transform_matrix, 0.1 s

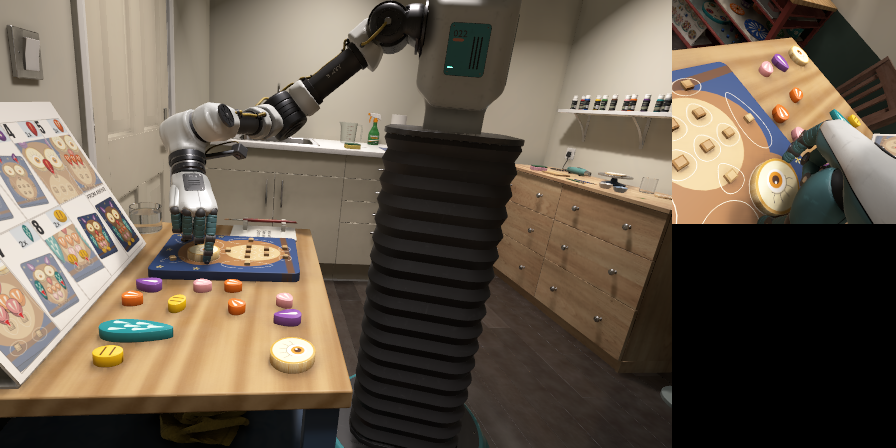R 429 -439 33, 0 0 -100, 78 63 0, 41, tips 15 9 124, 15 84 126, 6 45 64, -10 42 57, -22 42 52. Base. Camera 1057 -88 305, -95 -16 -28, -20 98 9
matrix: -0.632 0.775 0.005 0.429 0.775 0.632 0.000 -0.439 -0.003 0.004 -1.000 0.033; gripper: 0.041; thumb: 0.015 0.009 0.124; index: 0.015 0.084 0.126; middle: 0.006 0.045 0.064; ring: -0.010 0.042 0.057; little: -0.022 0.042 0.052
base: 0.000 0.000 0.000

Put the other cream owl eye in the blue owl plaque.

matrix: -0.632 0.775 0.005 0.429 0.775 0.632 0.000 -0.438 -0.003 0.004 -1.000 0.036; thumb: 0.015 0.008 0.124; index: 0.015 0.085 0.126; middle: 0.006 0.045 0.070; ring: -0.010 0.040 0.064; little: -0.021 0.040 0.058
